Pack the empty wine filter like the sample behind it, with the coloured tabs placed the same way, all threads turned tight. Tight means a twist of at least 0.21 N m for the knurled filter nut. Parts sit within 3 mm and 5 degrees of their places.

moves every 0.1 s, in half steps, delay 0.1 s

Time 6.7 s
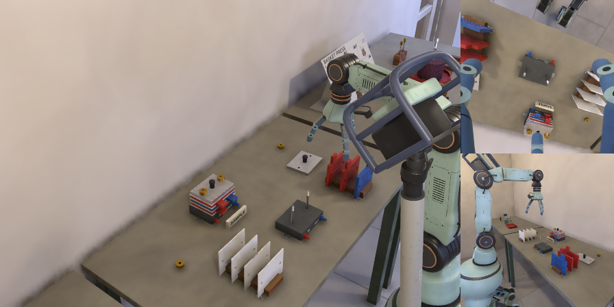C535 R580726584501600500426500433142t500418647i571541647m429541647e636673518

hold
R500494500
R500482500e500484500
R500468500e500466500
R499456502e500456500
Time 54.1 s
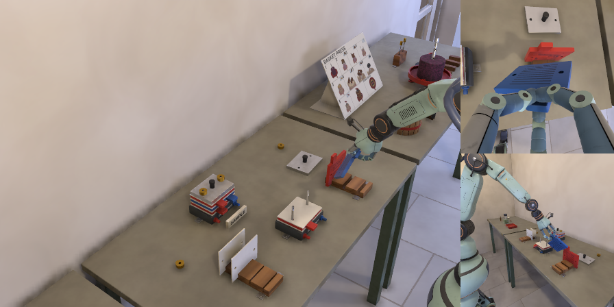C535 R607763619477582552593503537004t500494644i507501641m486511646e652655528

R483496477520490515500
R471496464521484522500
R460498453522478532500
R457502447520478539500
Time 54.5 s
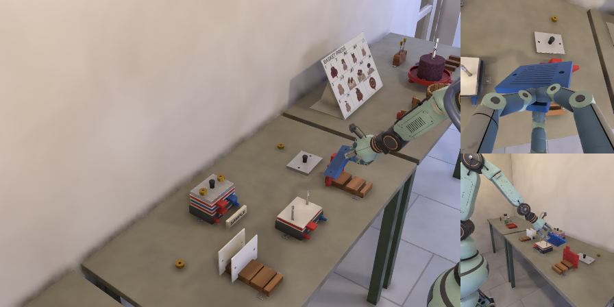C535 R601761613460569561588509547004t500494644i507501641m486511646e653653524

R459506451518478541500
R460512453510476543500
R460516455505476545500m530475474
R461522457496478548500
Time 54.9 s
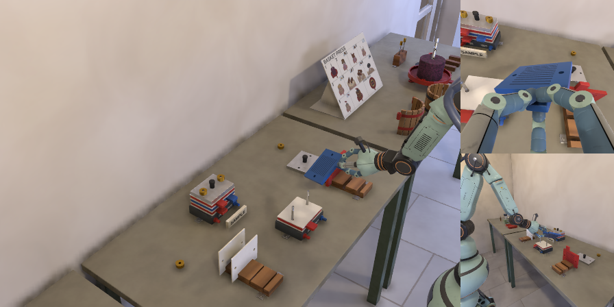C535 R591762601432546558572529563004t500494644i507501641m486510646e651655528

R463528458492478549500
R465536464488478551500
R468544467483478549500
R474554473481480546500
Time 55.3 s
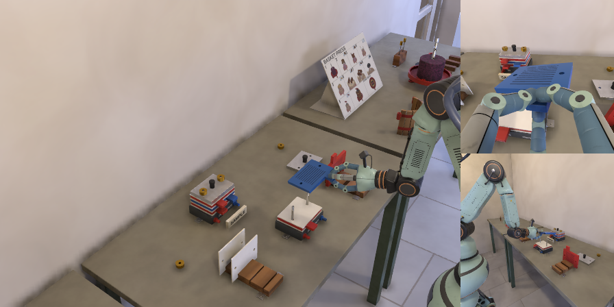C535 R582768592412521543547556568004t500494644i507500641m486510646e643666546

R476562475481480543500
R483556483482486534500
R492542489488492522500
R496522493494496511500
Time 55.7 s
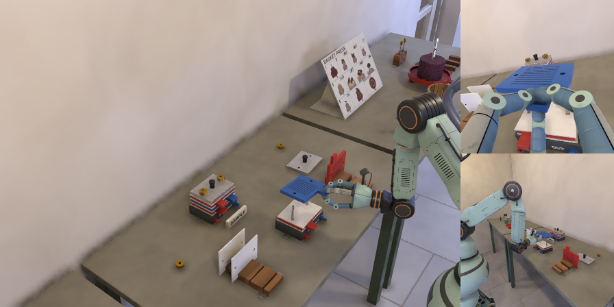C535 R578779586405499530519576562004t500494644i507500641m486510646e633693568

R499508499499498504500
hold
Ri478491483m529475473
hold
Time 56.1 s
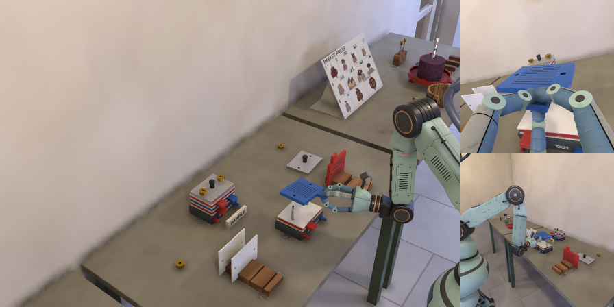C535 R577781586404497529517577562004t500494644i507500641m486510646e633695569

hold
R500504500506498497500
R499508501511496495500
R497508503510496493500
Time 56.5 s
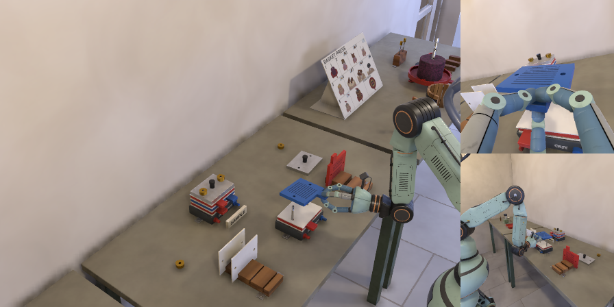C535 R577781586404498528518574565004t500493644i507500641m486510646e633695569

R497506503509496495500
R499508501509496495500
R499512501509498495500
R500514500
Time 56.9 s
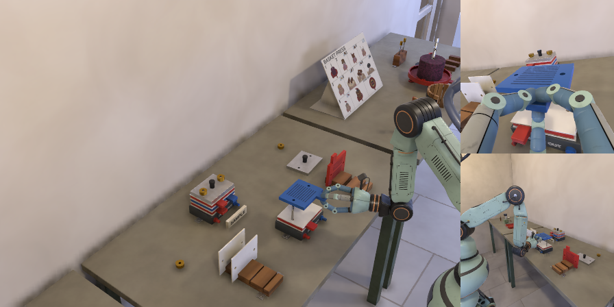C535 R577784586403501525519568570004t500493644i507500641m486510646e634696570

R500514500
R500516500
R500518500
R500520500
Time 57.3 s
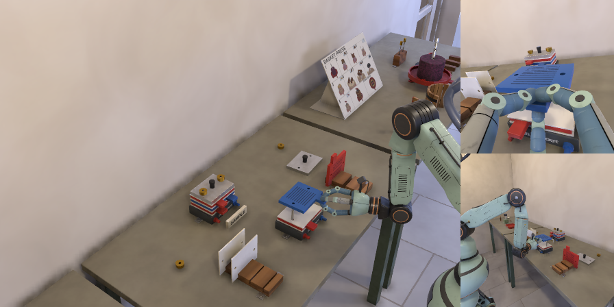C535 R577787586403501525519568571004t500493644i507500641m486510646e633698571

R500522500
R500514500
hold
hold
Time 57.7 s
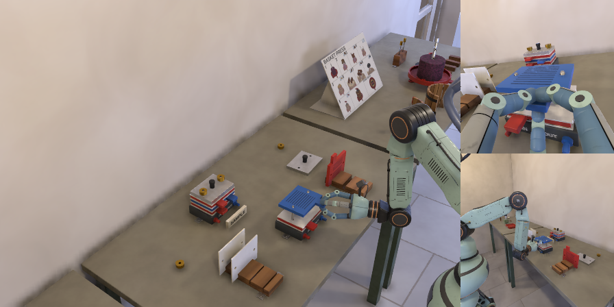C535 R577790586403501525519568571004t500493644i507500641m486510646e633702573

R500514500500500497500
R499528499497500494500
R499536499496502493500
R500536500496502493500
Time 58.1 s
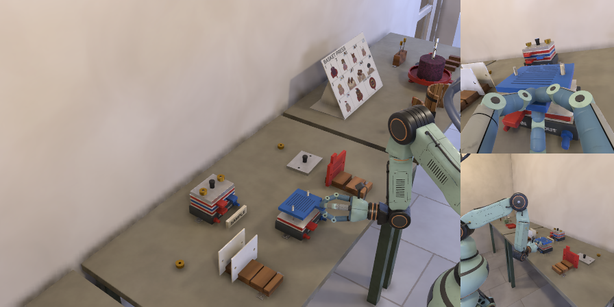C535 R577794586403504526521568570004t500493644i507500641m486510646e632704573

R501532499
R501524499499500499500
R501514499
hold
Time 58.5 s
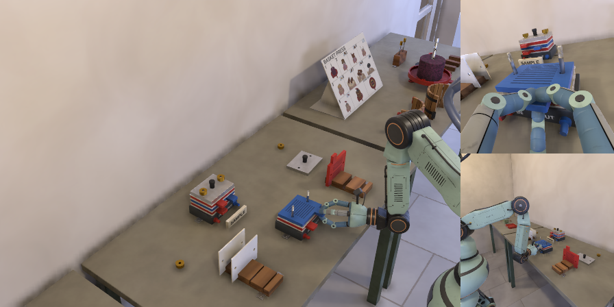C535 R577801586404507526524569568004t500493644i507500641m486510646e631709575

hold
Rt500516490i483493488m525482481
Rt500506497i494497496m509492495
Rt500499500i501500500m499500500
R500500500t500497500i502502500m497501500
Rt500496500i503502500m497501500
Ri501501500
hold
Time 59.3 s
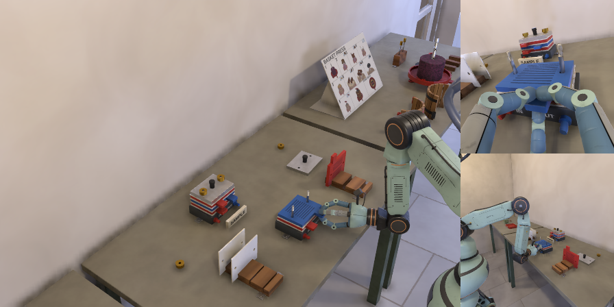C535 R577801586404507526524569568011t500490645i510501641m483512646e631709575

hold
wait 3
R507500499
R516498496
R528498492
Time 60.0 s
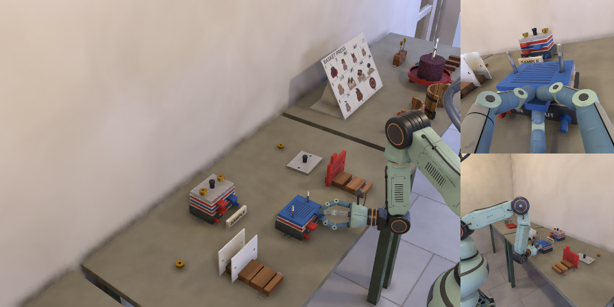C535 R578801586404508526524569568013t500488645i510502641m482512646e632709575

R536498491
R533498491m500500499
R524498493t500495500i502503502m501499499
Rt500493501i505505504m502498500
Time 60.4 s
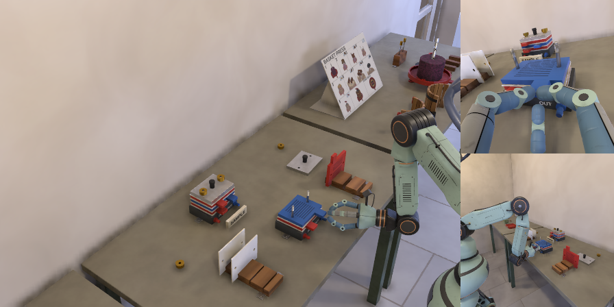C535 R585800584404507526524569568013t500488645i510502641m482512646e636709577

R503500500t500494501i505506504m501498501
Rt500496501i505505503
hold
R499498499500500497500t500493501i507505501m495503500
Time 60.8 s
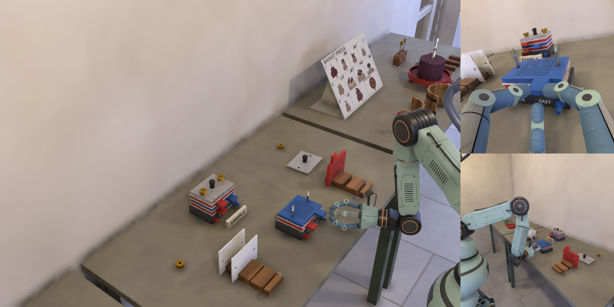C535 R585800584404507526524569568022t500481646i516508646m483510647e637709578

R493482496502500490500t500490501i509506501m492505500
R483464491503500483500t500492500
R464446479508498470500i505503500
R447434468511496459500m498501500
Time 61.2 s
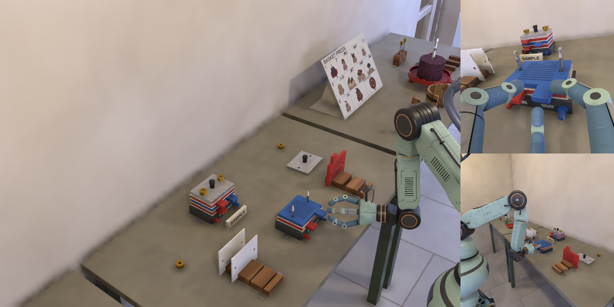C535 R581793582405520526532563571041t500471647i525514647m476515647e635694569

R434434458512496455500t500499500
R425442453512496455500
R420452452508498459500
R419460450502500462500
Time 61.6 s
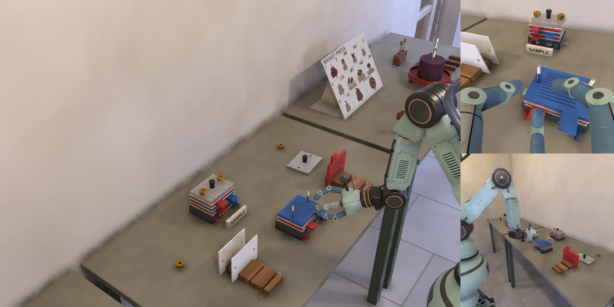C535 R568783573414544526546545576043t500470647i526515646m475515647e632672547

R418468449498502463500
R416472450494506467500
R415478449486508469500
R415484449481510469500
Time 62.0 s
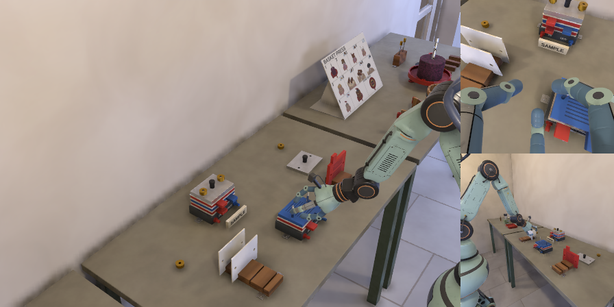C535 R550777562429565526558534574043t500470647i526515646m475515647e632661525

R416488450477514470500
R416492450472516471500
R416498450467516471500
R416502447461514471500
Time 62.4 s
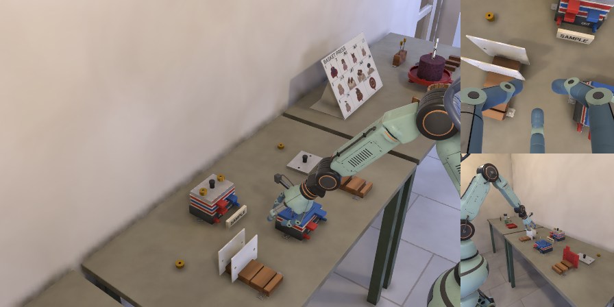C535 R532775552448583519573532560043t500470647i526515646m475515647e626662518

R420506452458512471500
R422512456457512472500
R427518462454510475500
R437522466455506476500
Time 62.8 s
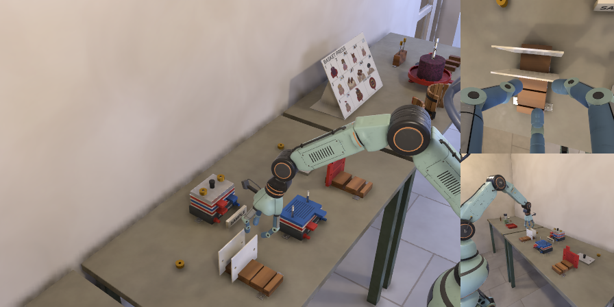C535 R515777540469595495585530542043t500470647i526515646m475515647e610674520

R457522478465502484500
R473520487476502490500
R487510496487500496500
R497504500
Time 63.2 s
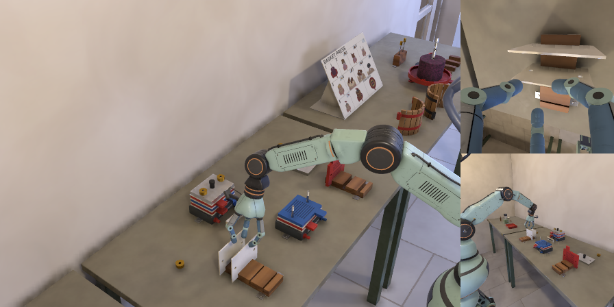C535 R506782535480594474590528533043t500470647i526515646m475515647e597692525

hold
hold
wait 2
R499500501
hold
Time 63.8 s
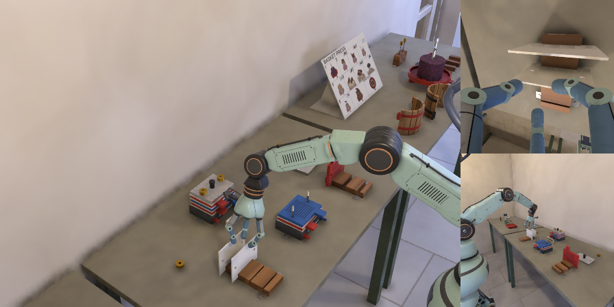C535 R506782535480594473590529534043t500470647i526515646m475515647e596693525

R499500501
hold
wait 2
R500518500500502500500t500505500i496498500m504497500
R500536500
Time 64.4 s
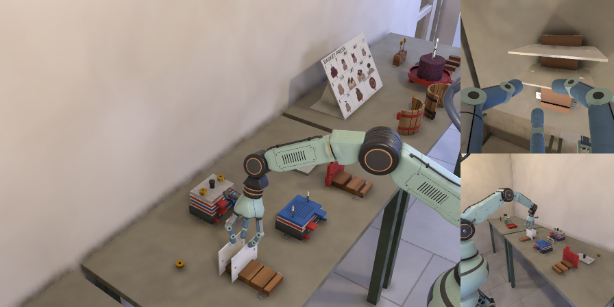C535 R506782536480594473590529534043t500470647i526515646m475515647e596693526

R500540500t500505500i496498500m504497500
R499534501t500505500i496498500m505497500
R501524501t500505500i496498500m505497500
R501514501t500505500i496498500m505497500
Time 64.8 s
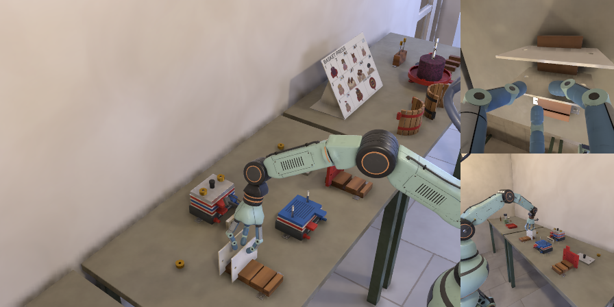C535 R506791536480594473590529533030t500478647i521512646m480511647e595697526

R500506500t500505500i496498500m505497500
Rt500505500i496498500m505497500
Rt500505500i496497500m505497500
Rt500505500i496497500m505497500
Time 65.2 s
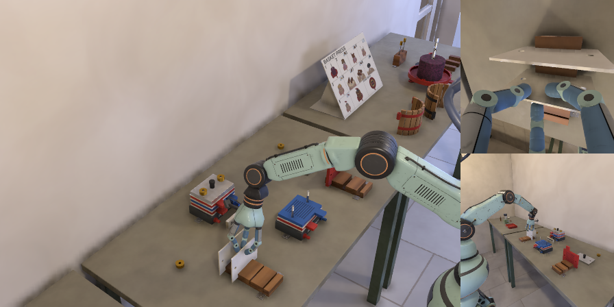C535 R506792536480594473590529533019t500483647i517510647m485508647e594697526

Rt500505500i496497500m505497500
Rt500505500i496498500m505497500
Rt500503500i495498500
Rt500500499i495498500m501500499
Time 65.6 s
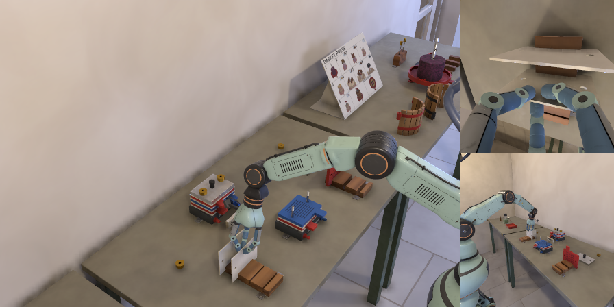C535 R506792536480594473590529533008t500489647i512507647m490506648e594697526

Ri495497500
Ri494497499
Ri496498499m503499499
Rt500508496i489494493m513493493
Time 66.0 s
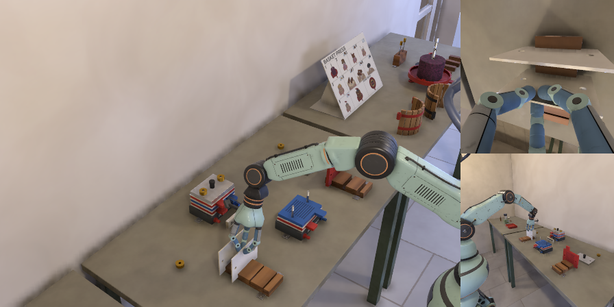C535 R506792536480594473590529533006t500489646i508504647m489506647e594697526

Rt500515492i481490485m522487485
Rt500520488i475487479m528484478
Ri476488481m527485479
hold
hold
